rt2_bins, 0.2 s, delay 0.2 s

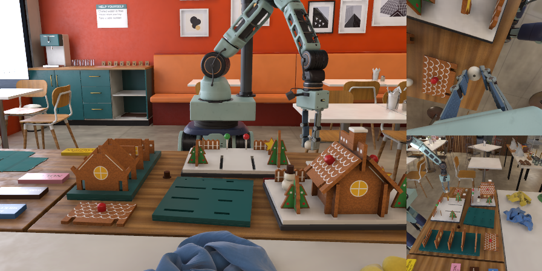R 338 333 55, 1 1 -100, -87 -50 -1, 34. Base. Camera 1571 31 382, -97 -5 -24, -5 100 -1

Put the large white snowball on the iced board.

0 133 95 147 128 126 135 255 128 128 128
